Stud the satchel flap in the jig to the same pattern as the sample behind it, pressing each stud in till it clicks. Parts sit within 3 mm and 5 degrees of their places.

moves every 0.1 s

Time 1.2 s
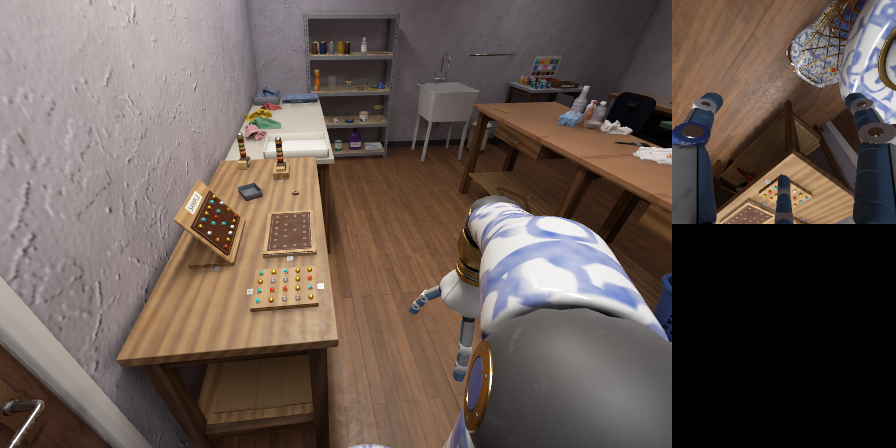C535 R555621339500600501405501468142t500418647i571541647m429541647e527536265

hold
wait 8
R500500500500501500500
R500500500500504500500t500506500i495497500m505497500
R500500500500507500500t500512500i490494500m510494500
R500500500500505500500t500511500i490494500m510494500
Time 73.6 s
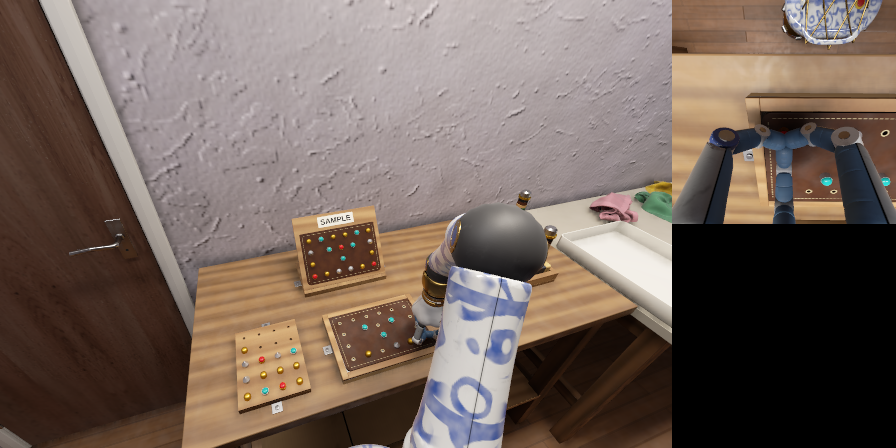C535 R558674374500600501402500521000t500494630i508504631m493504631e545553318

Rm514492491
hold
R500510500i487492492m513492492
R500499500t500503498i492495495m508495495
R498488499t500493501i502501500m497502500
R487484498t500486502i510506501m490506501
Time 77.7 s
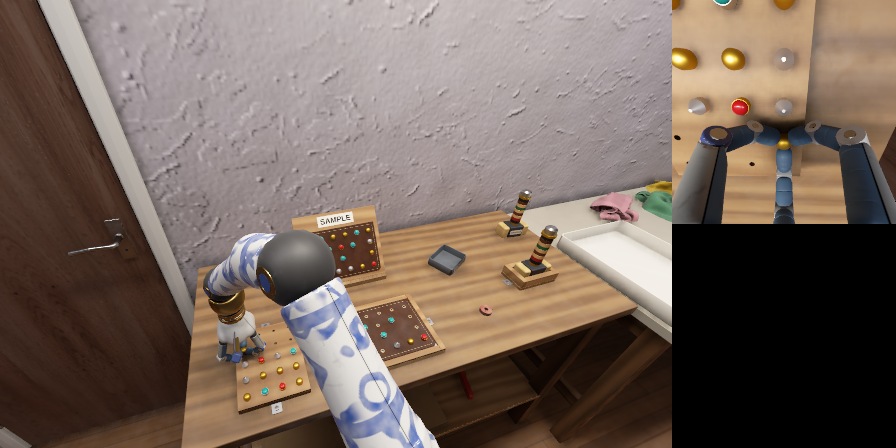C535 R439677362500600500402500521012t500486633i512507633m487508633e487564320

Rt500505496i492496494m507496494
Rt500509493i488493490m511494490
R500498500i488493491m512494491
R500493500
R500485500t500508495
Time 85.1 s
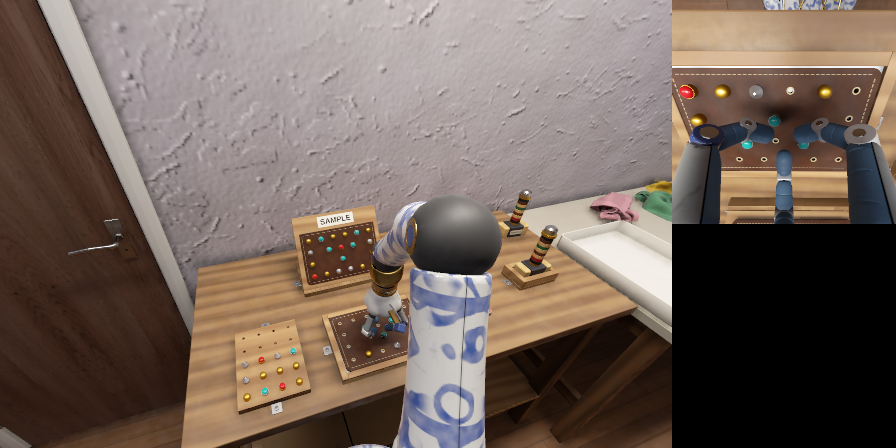C535 R527668375500600500402500521025t500480633i518510633m482511633e530549316

R454499490
R455500489
R455501489
R454501490
R454501490
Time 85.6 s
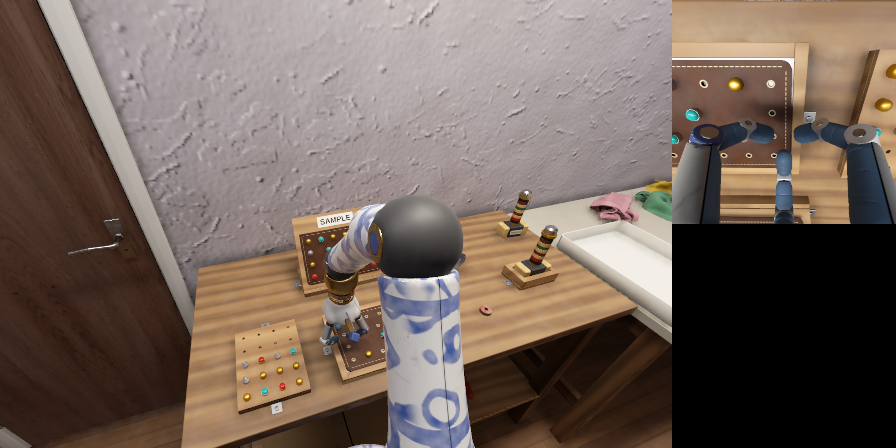C535 R502668369500600500402500521025t500480633i518510633m482511633e519548314

R454501489500500500500
R454501489
R456501490
R463502492
R471503494
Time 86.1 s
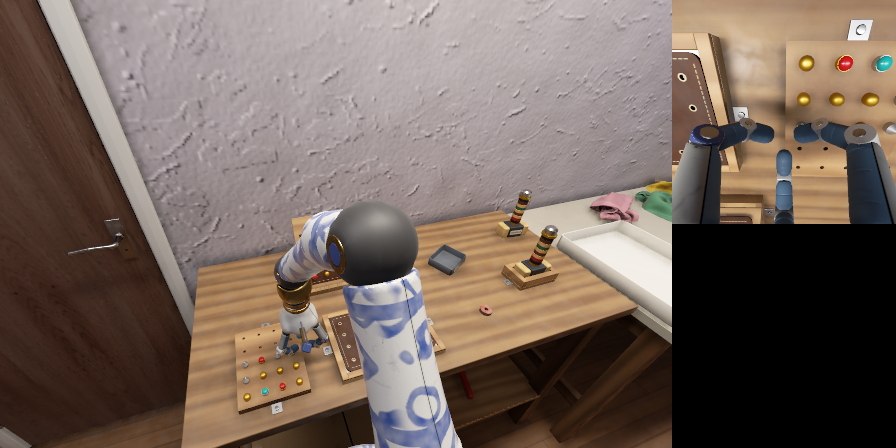C535 R477669363501600500402501521025t500480633i518510633m482511633e509550314

R484502497
hold
R500500500
hold
R500501500
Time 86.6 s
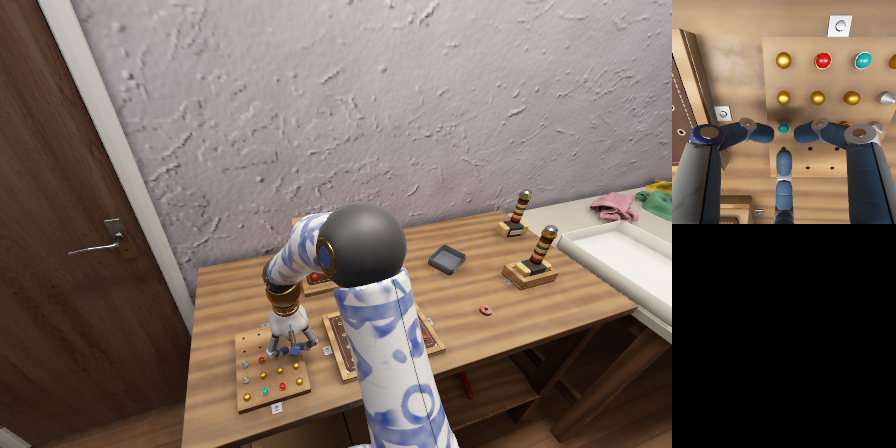C535 R471670362500600500402500521025t500480633i518510633m482511633e507551314

R500509500
R500517501
R500517501
R500512500t500503500i497499500m502498500
R501507499t500505500i496498500m504497500
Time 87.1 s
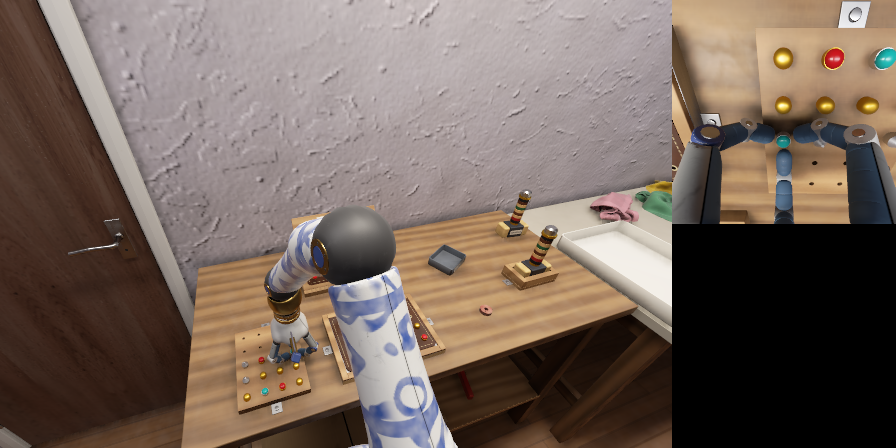C535 R471677362500600500402500521023t500481633i517510633m483510633e505554318

R500503500t500505500i496497500m504497500
Rt500504500i496497500m504498500
Rt500504500i496498500m504498500
Rt500504500i496498500m504498500
Rt500501498i497499498m502499498
Rt500504496i493496494m507496494
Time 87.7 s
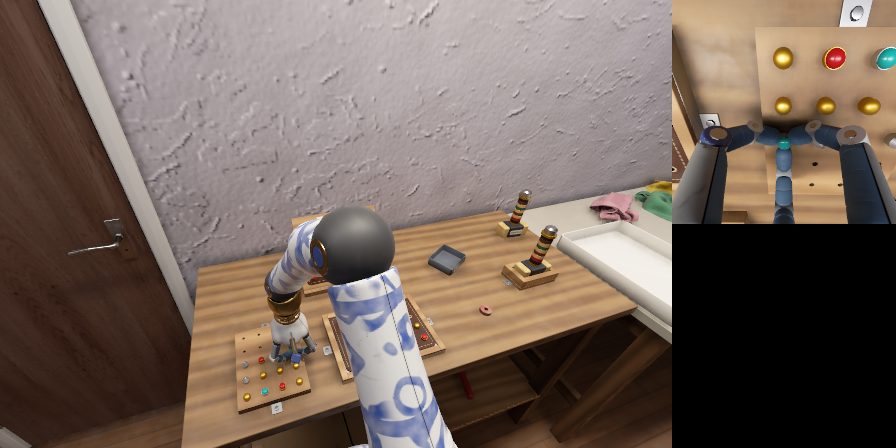C535 R471677362500600500402500521012t500486633i512507633m487507633e504554318

Rt500508493i488493490m512493490
R501498500i488493491m512493491
R501493500t500508495
R500485500
R501480501
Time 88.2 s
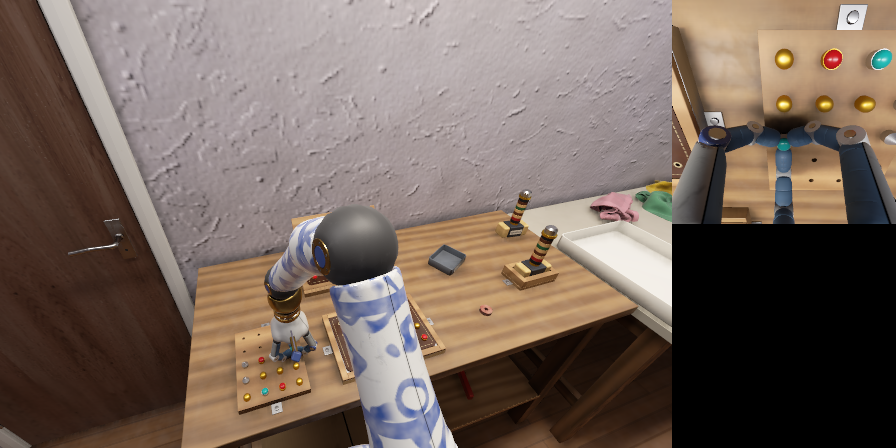C535 R471674362500600500402500521011t500487631i512506631m488507631e505553317

R511482505
R522487511
R533493517
R540497520
R543499521
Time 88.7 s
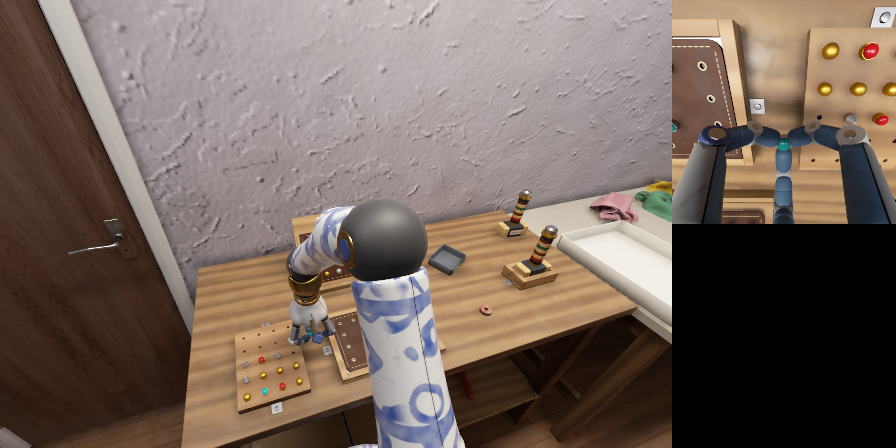C535 R485668369500600500402500521011t500487631i512506631m488507631e513550316

R543499521
R543499521
R543499521
R543500521
R543501521
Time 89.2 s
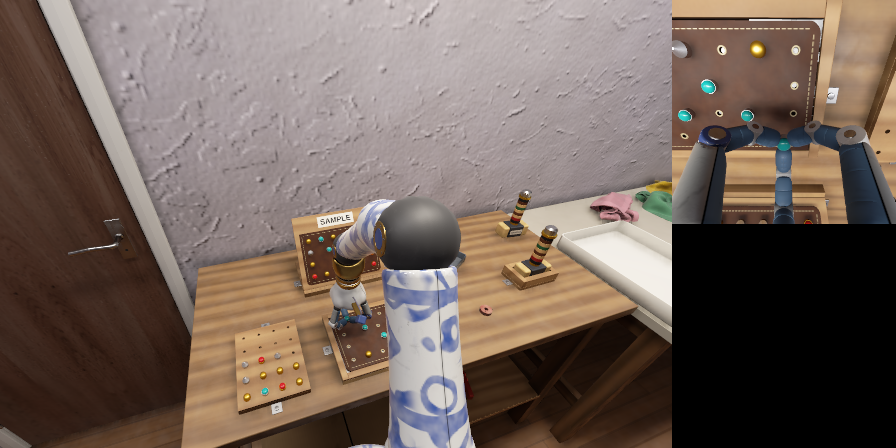C535 R508668381500600500402500521011t500487631i512506631m488507631e524553321

R543501521
R543501521
R543501521
R541502521
R535503518500500500500
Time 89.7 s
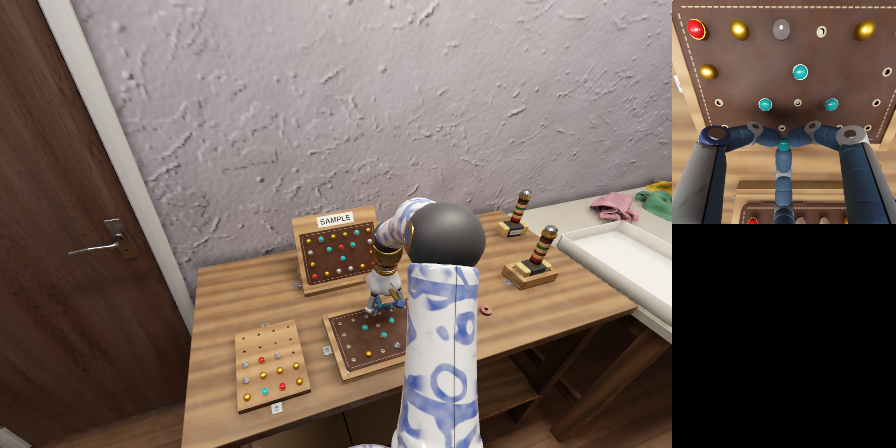C535 R530669392500600500402500521011t500487631i512506631m488507631e534558327

R527503513
R515501507
hold
hold
hold
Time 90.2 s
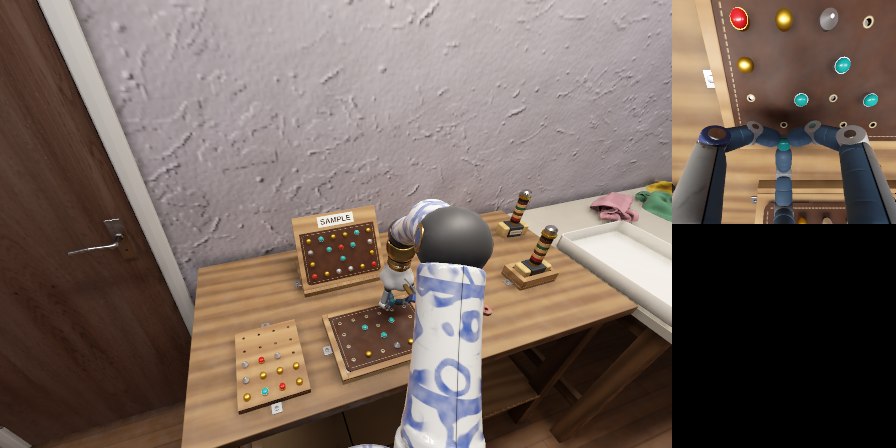C535 R540669397500600500402500521011t500487631i512506631m488507631e538561329

R500509500
R500518500
R500519500
R500513499
R500506499
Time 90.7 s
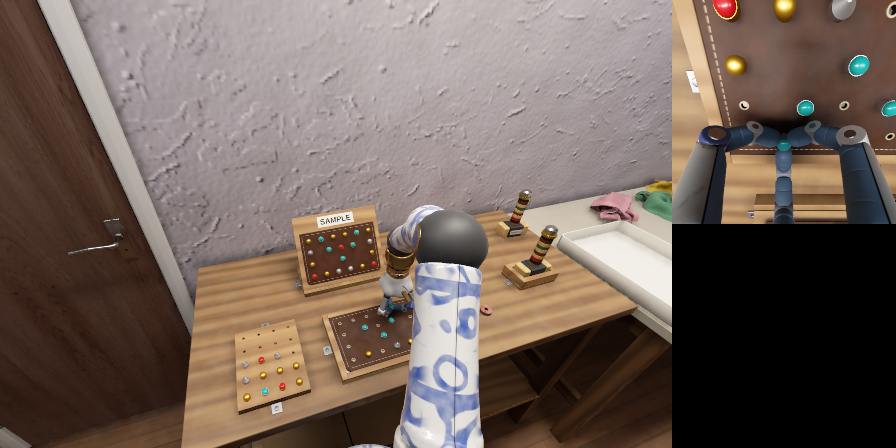C535 R540676396500600500402500521011t500487631i512506631m488507631e538564332

hold
R500501500
hold
Rt500506497i491495494m509495494
Rt500502499i497498498m503498498
R500500500t500499500i501500500m499500500
Rt500499500i501501500m499501500
Rt500498500i501501500m499501500
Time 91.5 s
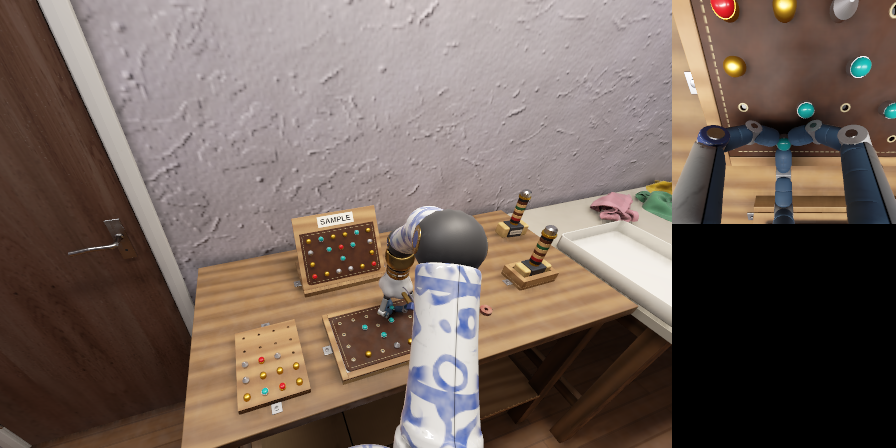C535 R540677396500600500402500521014t500485632i513507632m487507631e538564332

R499499500t500498500i502501500m498501500
R499498500t500496500i503502500m496502500
R500495500m497502500
R500492500t500503501i498500501m502499501
R500491500t500505501i497499501
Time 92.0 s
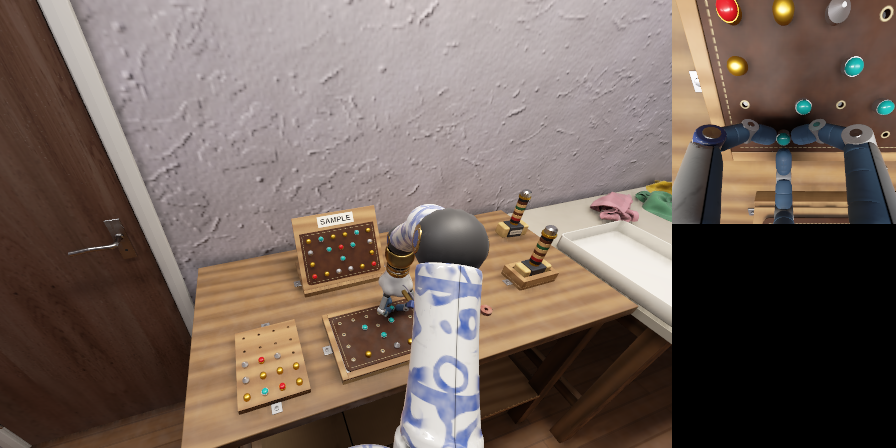C535 R539675396500600500402500521020t500482632i515509632m484509632e538563331

R500492500i496498501
R500495500t500505500i496498500m504498500
Rt500504500i496497500m504498500
Rt500504500i495497500m504498500
Rt500505500i496497500m504498500
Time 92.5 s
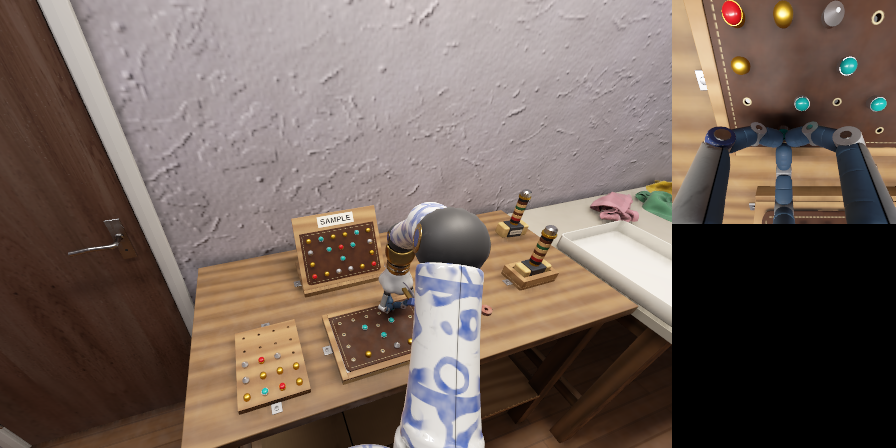C535 R539673396500600500402500521004t500491633i509505633m490506633e538562330

R501503500t500505500i495497500m504498500
R501506500t500505500i495498500m504498500
R500511500m505497500e497505505
R500516500t500503498i496497497m503498497
R500516501t500506496i491494494m508495494
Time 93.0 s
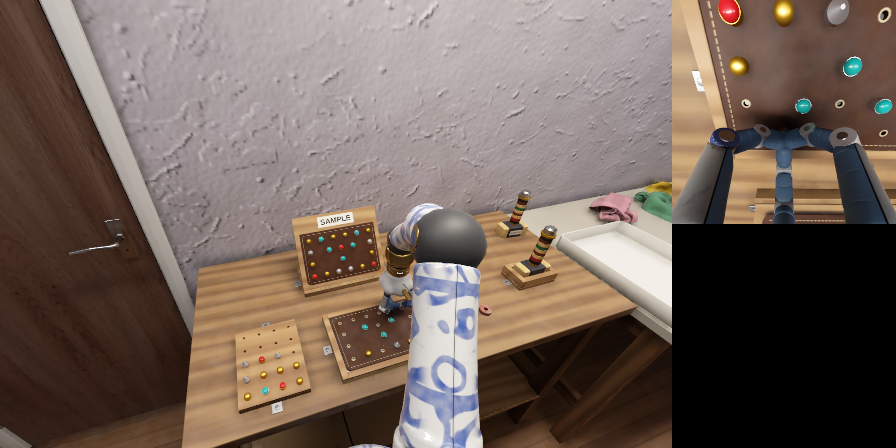C534 R540674397500600501402500521000t500494631i507504631m492504631e537563332

Rt500509494i487492490m513493490
Rt500509495i486492491m513492491
R500513500t500509495
R500511500
R500500500t500503498i491495495m508496495
R498488499t500493501i502501500m498501500
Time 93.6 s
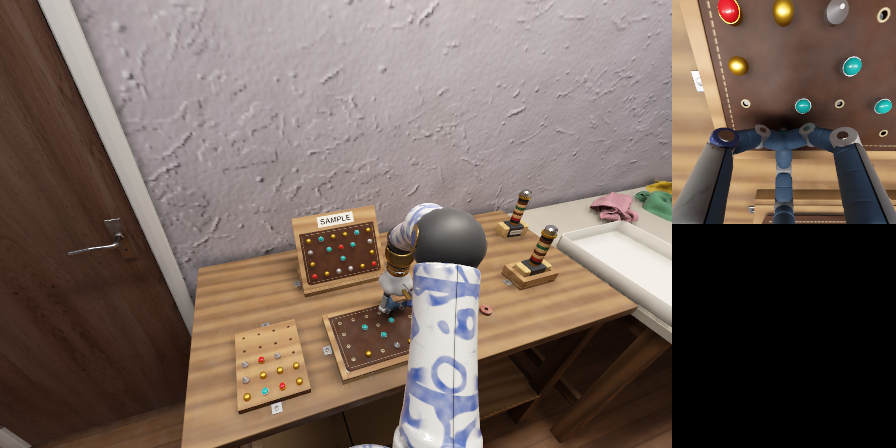C535 R539673396500600500402500521000t500494631i507503631m493504631e537563331

R489484495t500486502i510506501m490506501
R478487489t500487502i511507501
R467494485m492505502
R460497482
R457498480t500499500
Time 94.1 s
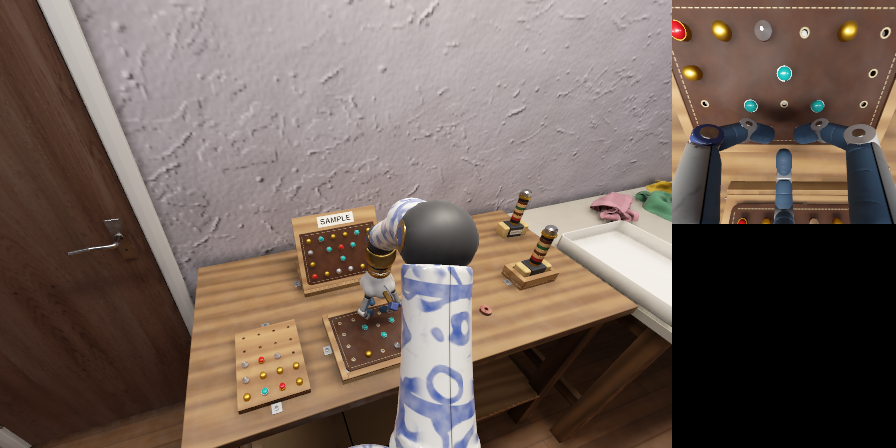C535 R523669389500600500402500521024t500480633i517510632m483510633e531557325

R457498479
R457499479
R457500479
R458500480
R458500480
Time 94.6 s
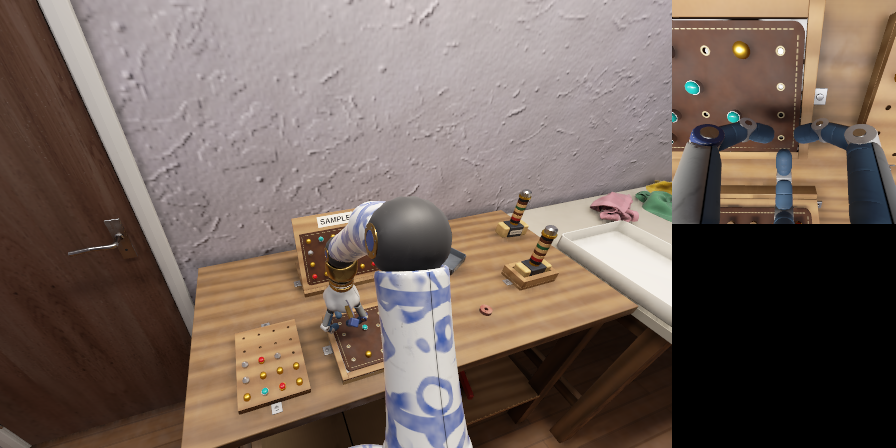C535 R502668378500600500402500521025t500480633i518510632m483510633e520552320

R457499480500500500500
R457500480
R457501480
R458501480
R457501480
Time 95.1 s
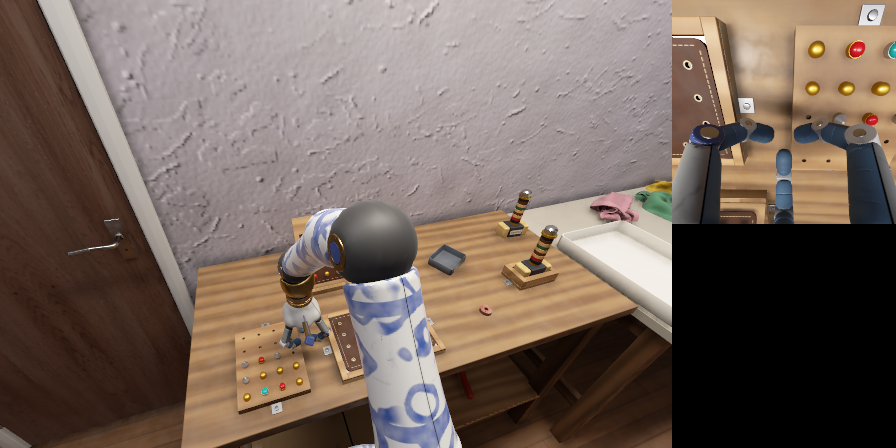C535 R476669366500600500402500521025t500480633i518510632m483510633e510551315

R458502481
R465503484
R474503487
R486501493
R495500498
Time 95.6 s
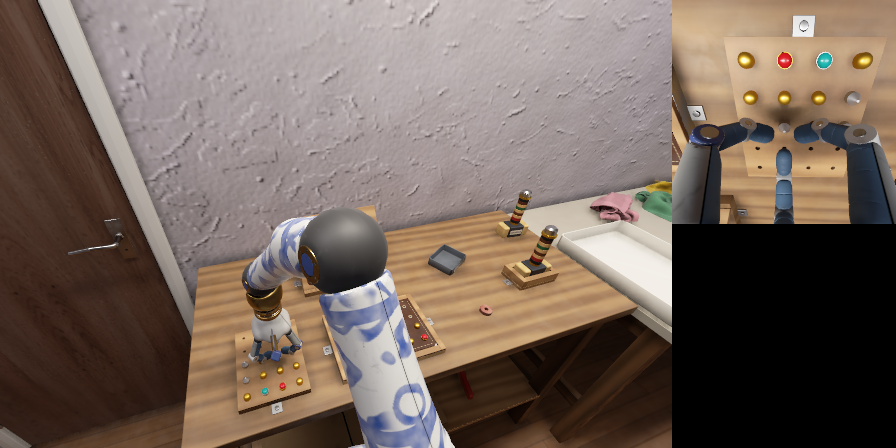C535 R462670359500600500402500521025t500480633i518510632m483510633e502552314

hold
hold
R501509500
R501518500
R500518500
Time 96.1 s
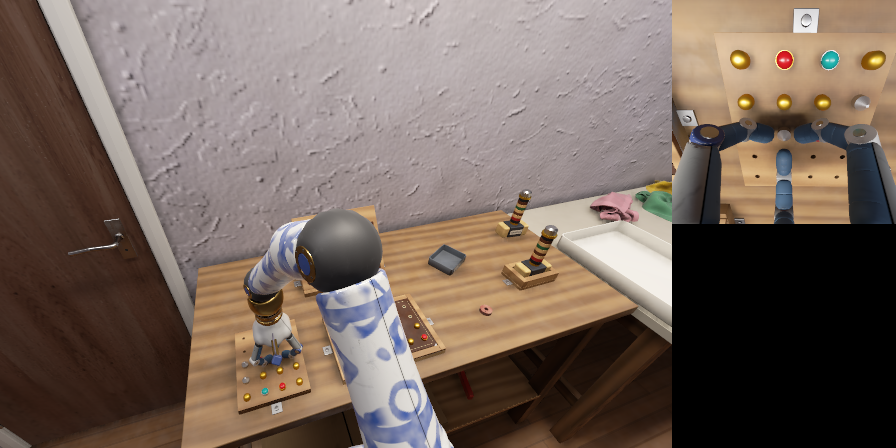C535 R462675359500600500402500521025t500480633i518510632m483510633e501554316

R500512500t500503500i498499500m503498500
R500506500t500506500i496498500m504497500
R500503500m505497500
Rt500504500i496497500m505497500
Rt500504500i496497500m504498500
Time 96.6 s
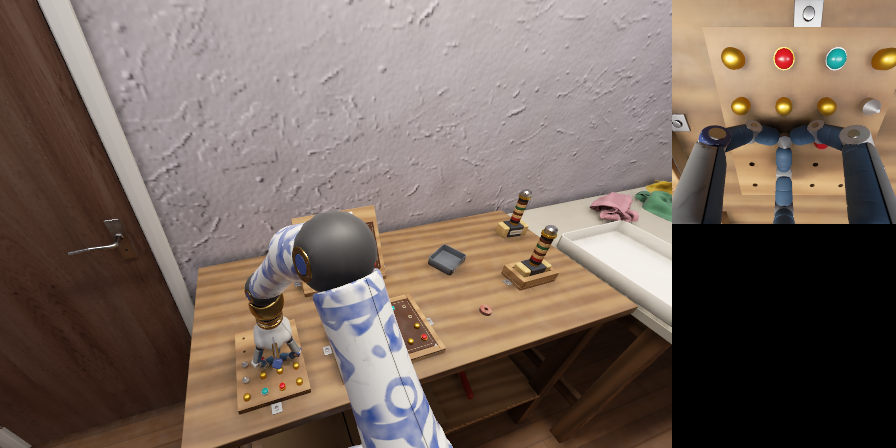C535 R461677359500600500402500521014t500486633i514508633m488507633e499556317

Rt500499500i496497500m500501500
Rt500502498i496498497m504498497
Rt500506495i491495493m510495493
Rt500510493i488493490m514492490
R500497500t500509494m512493491
